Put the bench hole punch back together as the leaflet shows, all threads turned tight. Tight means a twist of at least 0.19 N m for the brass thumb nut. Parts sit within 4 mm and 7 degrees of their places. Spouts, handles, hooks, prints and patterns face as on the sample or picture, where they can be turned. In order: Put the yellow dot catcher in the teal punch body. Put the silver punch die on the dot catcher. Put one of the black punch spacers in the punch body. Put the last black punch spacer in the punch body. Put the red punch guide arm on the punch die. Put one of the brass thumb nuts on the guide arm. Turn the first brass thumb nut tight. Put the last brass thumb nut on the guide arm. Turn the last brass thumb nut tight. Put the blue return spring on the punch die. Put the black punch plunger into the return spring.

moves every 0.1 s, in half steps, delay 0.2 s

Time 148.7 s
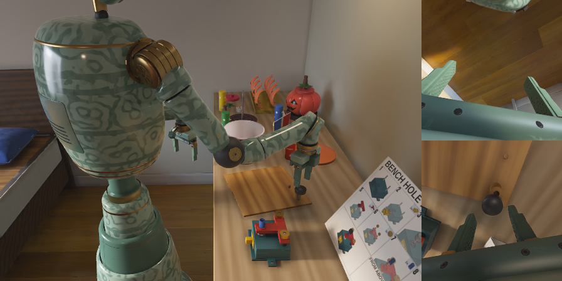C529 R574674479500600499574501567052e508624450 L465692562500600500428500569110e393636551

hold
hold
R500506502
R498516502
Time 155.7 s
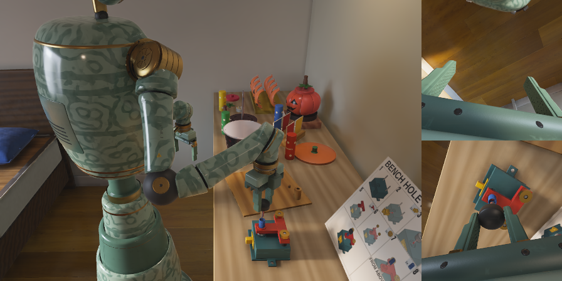C529 R532659431500600499574500567038e465622408 L465692562500600500428500569110e393636551

R500510500
R500512500
R500516500
R500522500
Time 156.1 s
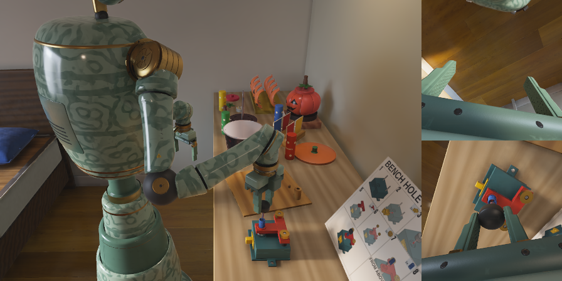C529 R532660431500600499574500567038e465623409 L465692562500600500428500569110e393636551

R498528500
R498532500e488520531
R500534500
R500526500
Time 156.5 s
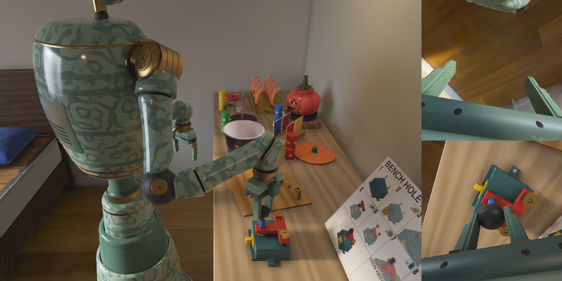C529 R532666430500600499574500567038e463625412 L465692562500600500428500569110e393636551

R500520500
hold
hold
R500512500
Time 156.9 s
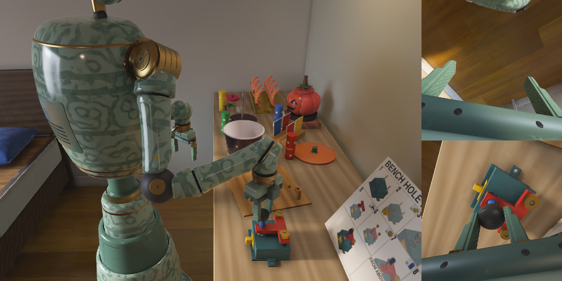C529 R532668430501600499574500567038e462627416 L465692562501600500428500569110e393636551

R498500502
R498474502
R498450500
R500452500
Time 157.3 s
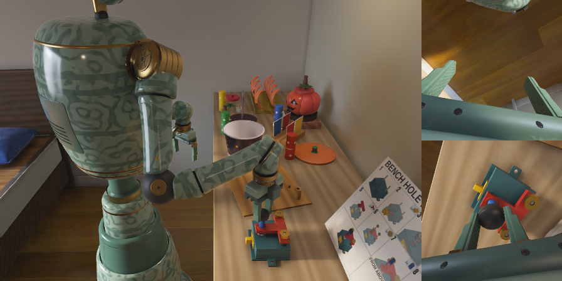C529 R532667431500600499574500567038e462627415 L465693562500600500428500569110e393636551

R500470500
R500484500
hold
hold
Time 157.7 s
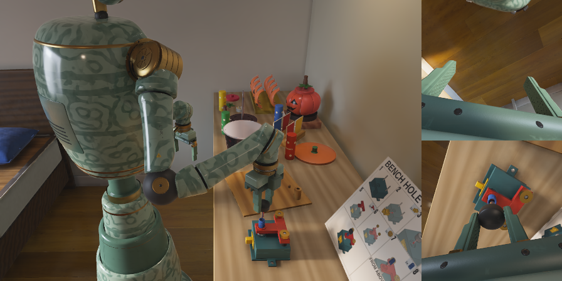C529 R532659431501600499574500567038e465622408 L465692562500600500428500569110e393636551

hold
R500500500496500500500
R500502500492500499500
R500502500490500499500
R500500500492498499500
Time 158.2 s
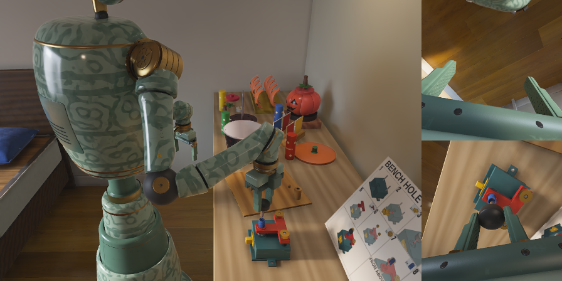C529 R532659431501600499574500567038e465622407 L465692562500600500428500569110e393636551

R500504500
R500510500498500500500
R500518500
R498522500
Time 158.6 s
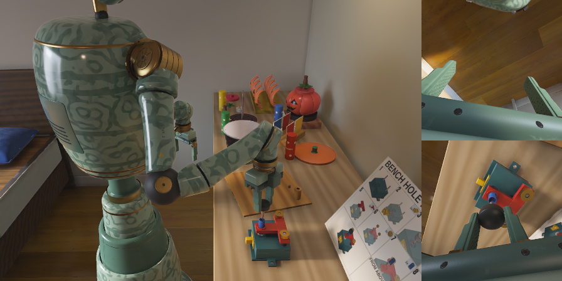C529 R532659431501600493574504567038e466621407 L465692562500600500428500569110e393636551

R498524500
R500524500
R500524500
R500520500
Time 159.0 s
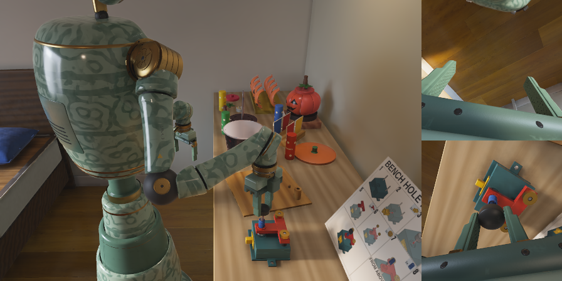C529 R532664430501600492574504567038e464624410 L465692562500600500428500569110e393636551

R500512500
R498506500
hold
hold
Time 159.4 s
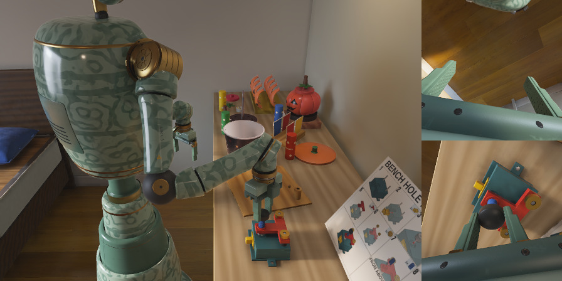C529 R532668430501600492574504567038e463626413 L465692562500600500428500569110e393636551

R500500500
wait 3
R500502500
R500506500
R500508500
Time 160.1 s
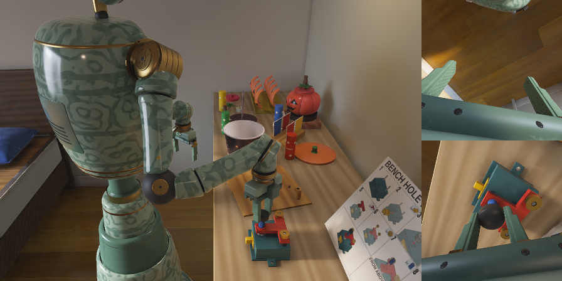C529 R532669430501600492574504567038e463626413 L465692562500600500428500569110e393636551

R500506500
R500504500
hold
hold
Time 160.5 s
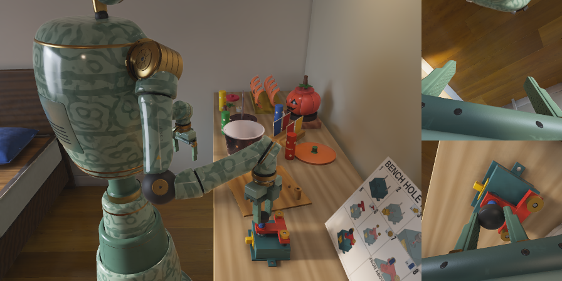C529 R532670430501600492574504567038e463626414 L465692562500600500428500569110e393636551

R498500500500500500511
hold
hold
hold
